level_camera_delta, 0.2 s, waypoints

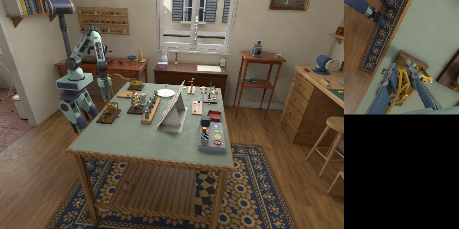R -535 773 1588, -1 100 0, 81 0 59, 22. Base. Camera 890, 1 50 87, 100 -2 0

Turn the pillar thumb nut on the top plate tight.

R500500499499499500494 B500500500
